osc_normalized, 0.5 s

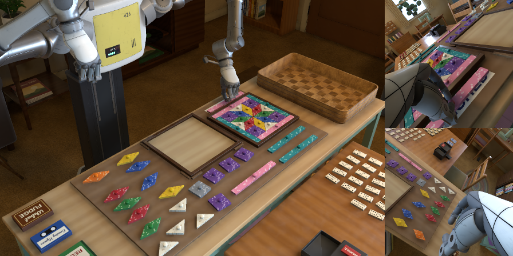R 444 -351 453, -37 0 -93, 93 0 -37, 11, tips 17 31 122, 18 70 123, 7 47 80, -10 44 71. L 402 350 27, 2 -9 -100, -94 34 -5, 0, tips 18 -38 122, 19 -61 124, 7 -47 76, -11 -43 67. Base. Camera 1460 -905 1092, -57 56 -60, 70 71 0

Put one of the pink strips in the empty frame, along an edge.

[0.000, 0.000, 0.000, 0.000, 0.000, 0.000, 0.79, 0.000, 0.000, 0.000, 0.000, 0.000, 0.000, 0.000, 0.000, 0.000, 0.000, 0.000, 0.000, -0.002, -0.186, 0.203, -0.008, 0.002, 0.000, 0.99, 0.000, 0.000, 0.000, 0.000, 0.000, 0.000, 0.000, 0.000, 0.000, 0.000, -0.003, -0.006, 0.000, 0.000, 0.000]
